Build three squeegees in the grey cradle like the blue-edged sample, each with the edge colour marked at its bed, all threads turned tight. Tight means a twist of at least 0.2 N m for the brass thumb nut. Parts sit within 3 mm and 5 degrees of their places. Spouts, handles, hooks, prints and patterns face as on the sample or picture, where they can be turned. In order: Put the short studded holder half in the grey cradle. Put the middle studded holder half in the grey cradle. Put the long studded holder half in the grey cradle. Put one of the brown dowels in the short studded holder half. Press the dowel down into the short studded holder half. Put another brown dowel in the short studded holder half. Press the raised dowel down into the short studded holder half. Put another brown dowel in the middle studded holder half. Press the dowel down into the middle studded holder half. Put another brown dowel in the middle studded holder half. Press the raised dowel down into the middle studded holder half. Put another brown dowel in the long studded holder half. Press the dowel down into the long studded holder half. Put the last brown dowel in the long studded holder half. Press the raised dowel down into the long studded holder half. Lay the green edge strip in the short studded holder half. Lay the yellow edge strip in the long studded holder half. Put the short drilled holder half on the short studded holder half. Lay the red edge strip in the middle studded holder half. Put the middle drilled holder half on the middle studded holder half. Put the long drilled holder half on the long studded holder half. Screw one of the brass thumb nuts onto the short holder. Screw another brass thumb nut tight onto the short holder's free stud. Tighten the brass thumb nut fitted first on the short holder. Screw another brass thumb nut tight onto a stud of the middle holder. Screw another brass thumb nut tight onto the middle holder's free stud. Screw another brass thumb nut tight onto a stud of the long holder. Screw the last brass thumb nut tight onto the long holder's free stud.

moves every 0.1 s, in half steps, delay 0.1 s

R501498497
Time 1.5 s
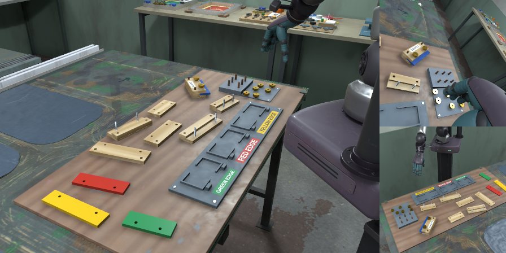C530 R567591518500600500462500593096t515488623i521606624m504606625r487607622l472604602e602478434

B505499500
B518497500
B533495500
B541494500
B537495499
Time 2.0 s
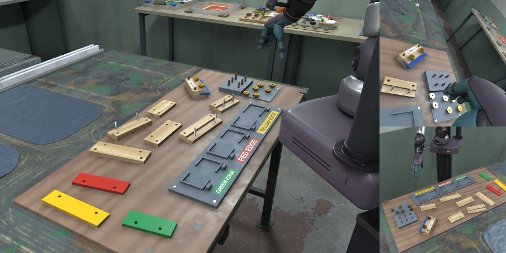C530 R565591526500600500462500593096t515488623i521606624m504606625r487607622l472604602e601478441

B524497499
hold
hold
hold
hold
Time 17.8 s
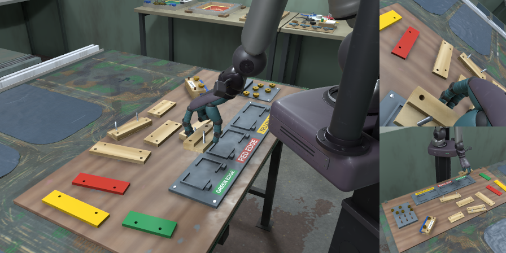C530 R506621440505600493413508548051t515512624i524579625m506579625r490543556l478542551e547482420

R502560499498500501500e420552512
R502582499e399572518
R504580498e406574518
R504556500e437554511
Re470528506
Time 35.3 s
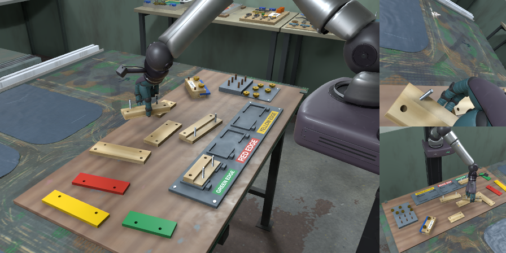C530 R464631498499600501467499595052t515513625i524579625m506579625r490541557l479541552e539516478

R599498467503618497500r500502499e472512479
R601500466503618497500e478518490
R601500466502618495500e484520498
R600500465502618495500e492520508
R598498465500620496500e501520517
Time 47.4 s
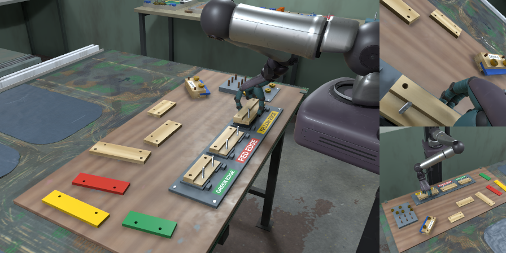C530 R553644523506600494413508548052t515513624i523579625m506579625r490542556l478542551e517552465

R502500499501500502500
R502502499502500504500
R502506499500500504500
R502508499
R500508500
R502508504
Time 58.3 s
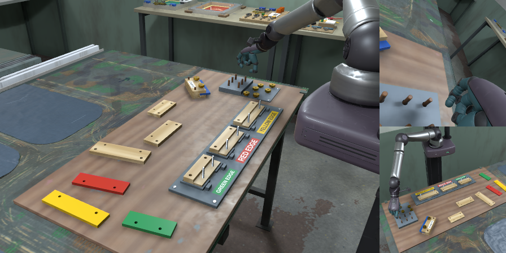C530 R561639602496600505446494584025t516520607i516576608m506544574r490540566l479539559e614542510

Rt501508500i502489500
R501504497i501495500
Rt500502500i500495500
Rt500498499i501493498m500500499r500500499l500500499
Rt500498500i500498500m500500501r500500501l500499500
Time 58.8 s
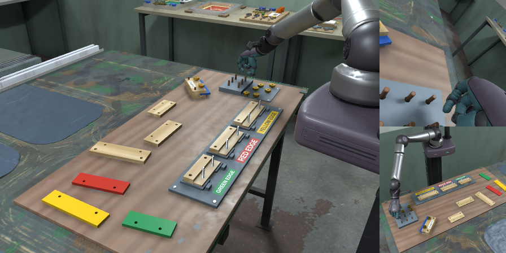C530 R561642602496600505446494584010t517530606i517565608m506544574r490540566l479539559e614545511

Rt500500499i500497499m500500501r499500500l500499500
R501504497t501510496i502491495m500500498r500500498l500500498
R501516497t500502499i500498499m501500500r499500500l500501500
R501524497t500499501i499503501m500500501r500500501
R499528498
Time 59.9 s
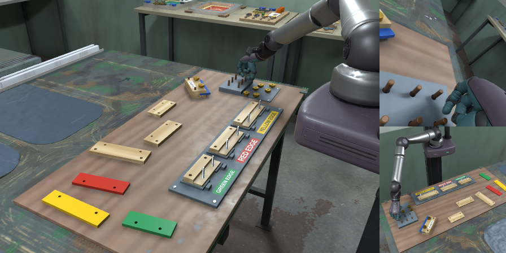C530 R561647602497600505446494584008t518531607i518564608m506543574r490540566l478539560e613549512

Rt500505500i501495500
hold
Ri501495500
Ri500495500
Rt500501500i500495500
Rt500501500i500495500
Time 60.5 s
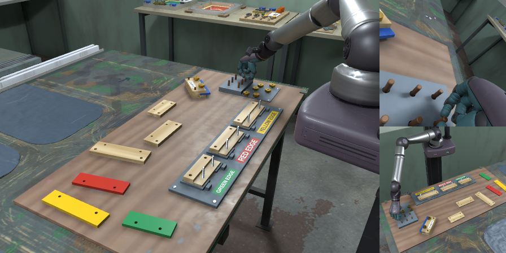C530 R561647602496600505446494584000t518536607i518557608m506543574r490540566l478539560e613549512

Rt500498499i500499499
Rt501501498i501497498m500500499r500500498l501500499
Rt501504497i501495496m500500497r500500497l501500497
Rt501505497
R501494497t500506498i501495498m500500497r500500497l501500497
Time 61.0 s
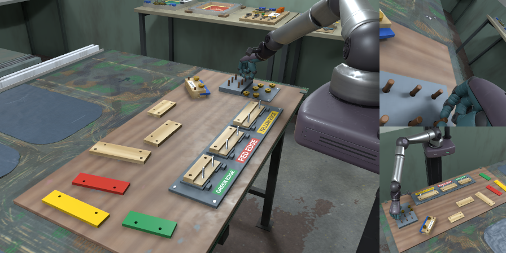C530 R561647602496600505446494584000t518535605i519554607m506543572r490540564l479539558e613549512

R499476498m500500497r500500497
R498454496m500500497l500500498
R496422486500498500500i501494497m500500497r500500497l500500498
R489402470m500500497l500500498
R477414436
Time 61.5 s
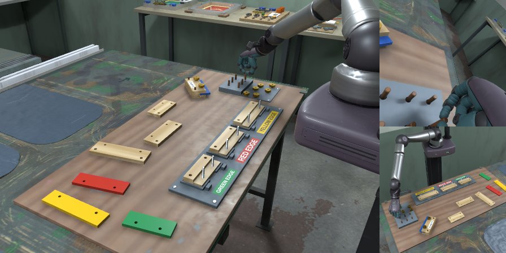C530 R560640601496600505445493584000t518536606i519554608m506543568r490540560l479540554e614544511

R462442399500498500500t501506497m500500497r500501497l500501498
R451472373500496500500
R448488361500494500500
R449496357500494500500m500501498r500501499l500501499
R450498356498492501500
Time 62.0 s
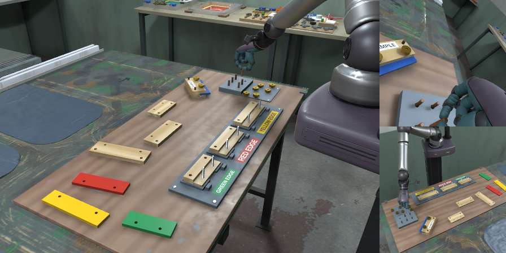C530 R552630581496600506443493582000t518536606i519554608m506543564r490541557l478541552e609522504

R448498355498492501500
R449498357497492499500m500501500r499501499l500501499
R449498357499492498500
R449498357500492500500
R449498357500492500500e403450450
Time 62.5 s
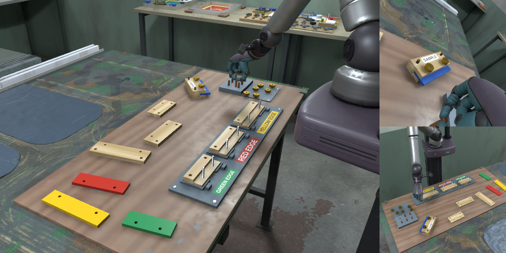C530 R542630552496600505439494579000t518536606i519554608m506545563r490542556l478542551e594506496

R449498357
R447500358500492500500
R447500358500492500500
R449500359500492500500
R449498359499492498500
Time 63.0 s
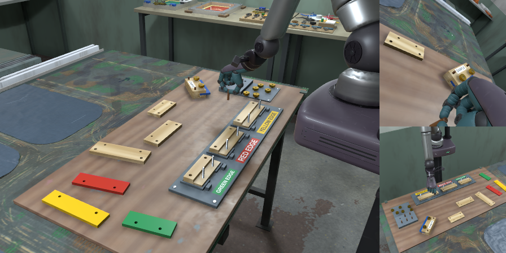C530 R532630524495600505435493576000t518536606i519554608m506545563r490542556l478542551e576497485

R449498359497492499500
R449498359500492500500
R449500359500492500500
R449500357500492500500
R448500359500492500500
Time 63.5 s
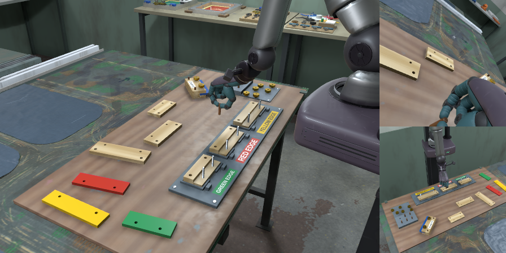C530 R522630495495600505431493572000t518536606i519554608m506545563r490542556l478542551e560494473

R449498359498492501500
R449498359498492501500
R449498359500492500500e442500418
R449500359500492500500
R449500359499492498500
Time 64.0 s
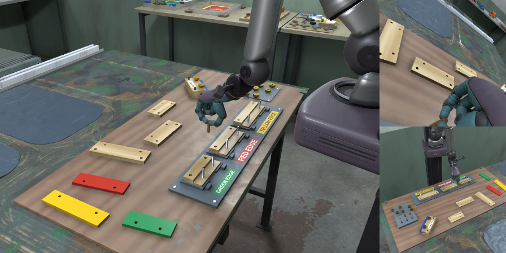C530 R511630467495600504427493568000t518536606i519554608m506545563r490542556l478542551e546493457

R449500359
R450502360500494500500
R457518371
R462536388
R476548423
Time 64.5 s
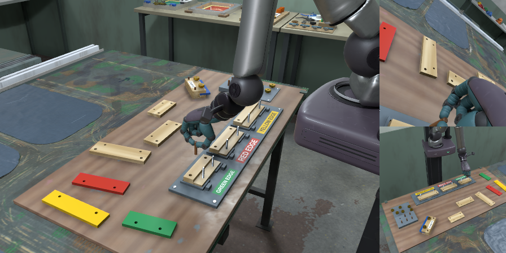C530 R501632439495600505425493565000t518536606i519554608m506545563r490542556l478542551e537495439

R486548456
R497534482
hold
R503506497
hold
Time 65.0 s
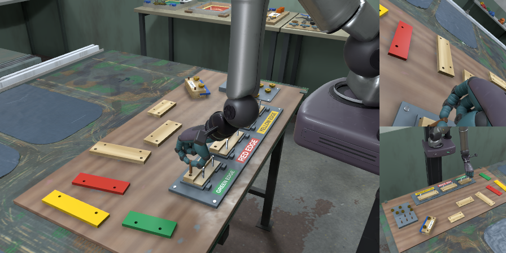C530 R499639432495600504424493565000t518536606i519554608m506545563r490542556l478542551e528504433

hold
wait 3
R504500505
hold
Rt502506498r500501500
hold
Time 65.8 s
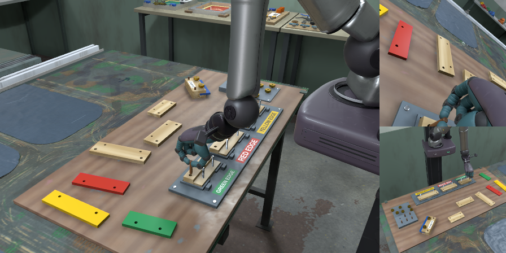C530 R499639432495600504424494565000t518536606i519554608m506545563r490542556l478542551e528504434

R504498500
hold
hold
R502500499502500499500
R502502499507500497500
R501504497509500496500
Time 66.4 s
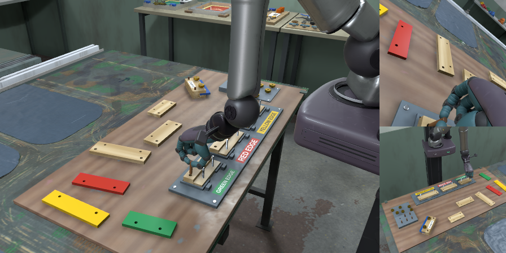C530 R499639432495600504424494565000t519536606i519554608m506545563r490543556l478542551e528504434

R502504499
R502504499
R502504504502500499500
R502506504
R501506502
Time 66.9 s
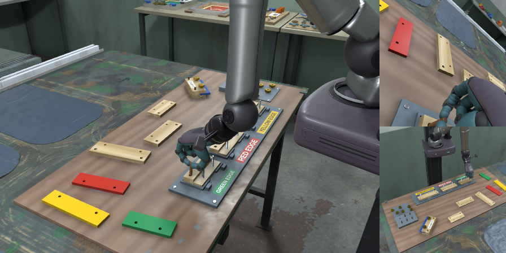C530 R499640432497600509424492565000t519536606i519554608m506545563r490543556l478542551e526505431

R502506499
R502504499
hold
hold
hold
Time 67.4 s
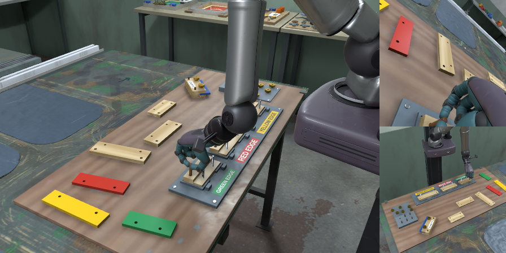C530 R499641432497600509424492565000t519536606i519554608m506545563r490543556l478542551e526506431

R504500500t500503498i500496498
R504498500t500501500i500499500
Rt500498500i500502500
R502494499t500496501i500504500
R502480499t500493500i500509500m500499502r500499501l500499501
R501464502t499494500i499508500m500499505r500499502l501497503
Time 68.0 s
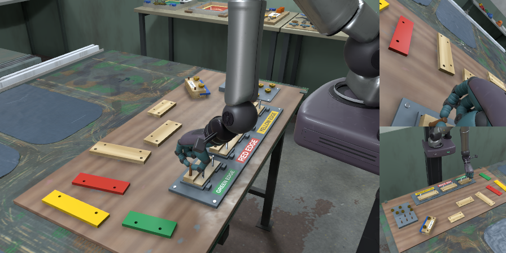C530 R499641432497600509424492565002t519534606i519556608m506545563r490543556l478542551e526506431

R491466510t499498500i499505500m500498507r500498506l501497504
R484480518m500499507r500499504l501499505
R484498518m500500506r500498504l500500504
R489508511r500498503
R498512505r500499503l500500502
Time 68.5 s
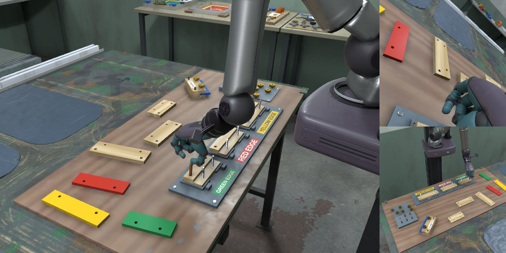C530 R497637434497600509424492565009t518530607i518564608m506543572r490541561l478539556e529502432

R501512502m500500501
R503512501r500500502l501500502
R503514501r500501502
R503516501
R503518501
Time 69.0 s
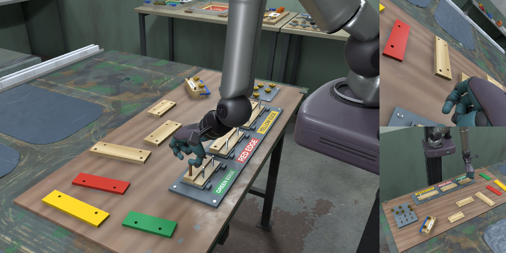C530 R496639435497600509424492565007t518532605i518564608m506543574r490539565l479539559e528504433

R503520501t500497503
R503522501t500496504
Rt500494505
hold
Rt501492506
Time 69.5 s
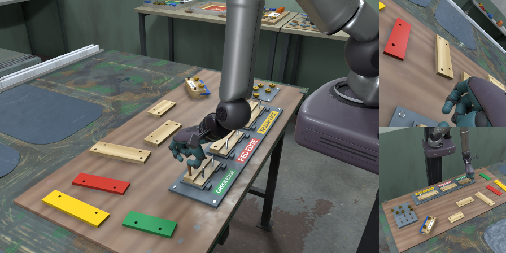C530 R496641435497600509424492565004t517535602i518564608m506543574r490540566l479539559e526506433

Rt501491507
Rt501490508
Rt501490509
R504516500t501489509
R504516500t501490507
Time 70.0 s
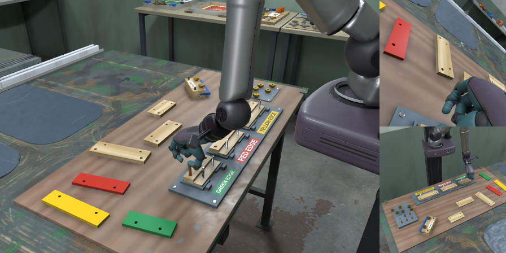C530 R496641435497600508424493565007t517531605i518564608m506543574r490540566l479539559e526506433

R504518500t501491506
R505520502
R505524502t501494505
R505528502
R505530502t501495505
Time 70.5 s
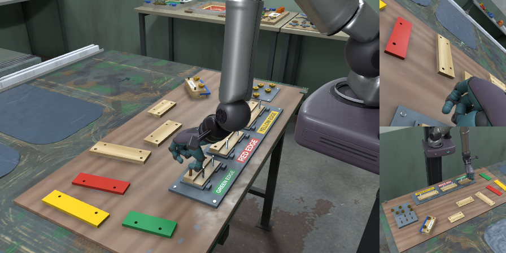C530 R496642435497600508424493565010t517529606i518564608m506543574r490540566l479539559e525507433

hold
R503524503t501494506
R503516503t501494506
R503510503
R503502503
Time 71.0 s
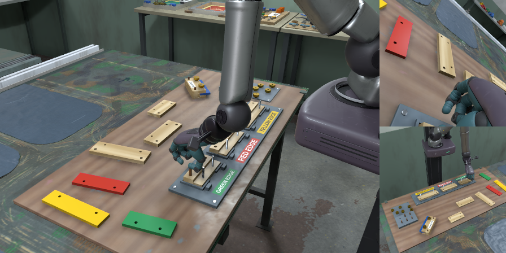C530 R496642434497600508424493565008t517531604i518564608m506543574r490540566l479539559e525507433

R503496503
R505492502
R506488500t501496503
R508486499
R512484497t500499500
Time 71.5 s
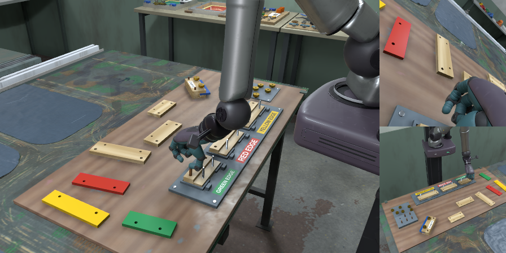C530 R496641435498600508424493565012t518526608i518564608m506543574r490540566l479539559e526506433

R521486493t499503498
R524490494t499504498
hold
Rt500502499
hold
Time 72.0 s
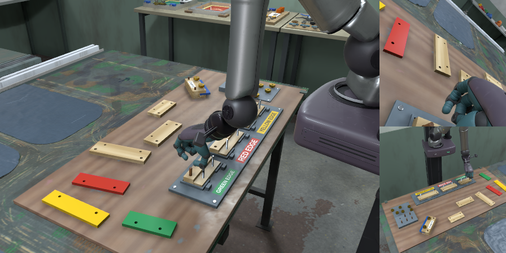C530 R499639434497600509424492565009t518529607i518564608m506543574r490540566l479539559e528504432

hold
R507488512
R512476530
R525474565500502500500
R534480596
R540490622500504500500e532484582
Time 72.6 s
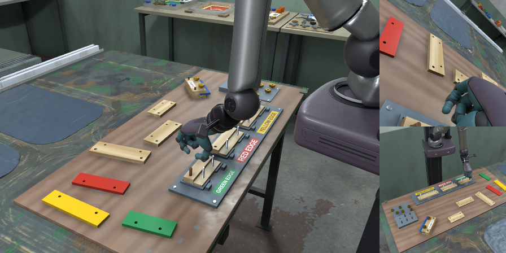C530 R501636440497600509424492565008t518530606i518564608m506543574r490540566l479539559e530501434

R545496633
R547498639498506501500
R547498639498508501500
R550498640498508501500
R550500640500508500500
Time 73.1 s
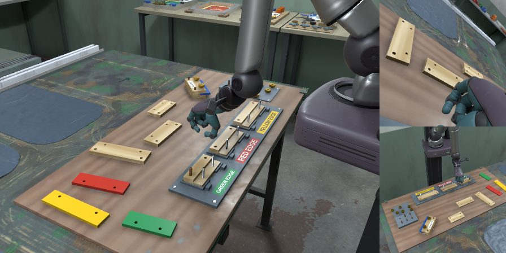C530 R508635466498600508427493568008t518530606i518564608m506543574r490540566l479539559e538498452

R548500640500508500500
R548500640501508502500
R548498640499508503500
R548498640499508503500
R547498639498508501500
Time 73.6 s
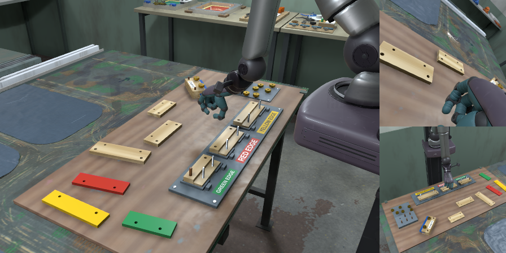C530 R517635495497600508431493572008t518530606i518564608m506543574r490540566l479539559e549498469

R547498639500508500500
R547498639500508500500
R548498640500508500500
R548498640499508503500
R548498640499508503500
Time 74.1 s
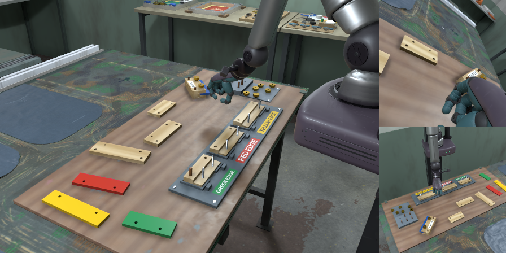C530 R525635523498600507435493575008t518530606i518564608m506543574r490540566l479539559e562500482

R547498639499508503500
R547498639500508500500
R547498639500508500500
R547498639500508500500
R547498639501508502500
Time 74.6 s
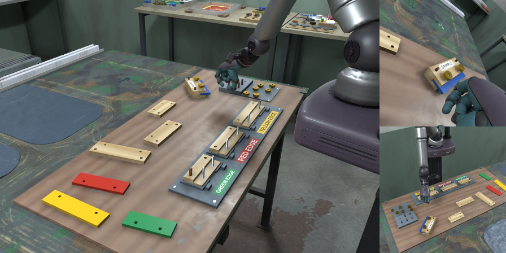C530 R534635551497600506439494579008t518530606i518564608m506543574r490540566l479539559e578506494

R547498639501508502500
R545498639501508502500
R545498639501508502500
R545498637501508502500
R546498637
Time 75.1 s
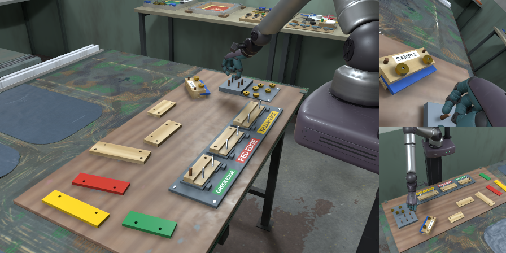C530 R542635579497600505443494582008t518530606i518564608m506543574r490540566l479539559e595520505

R546506635501506502500
R545516629
R538538601
R528554571
R515560537
